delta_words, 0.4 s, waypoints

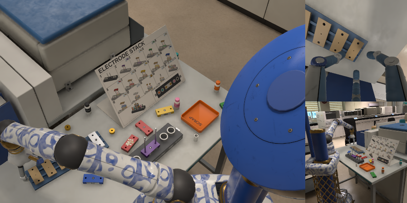R -473 1182 651, 1 100 -1, -81 0 -59, 60, tips 0 -38 147, 33 19 146, -33 19 147. Base. Camera 2111, 0 77 64, 100 0 0

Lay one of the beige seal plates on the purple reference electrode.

R right 1 down 54 near 4 tipaway 0 open 1t500500500i500500500m500500500 B500500500
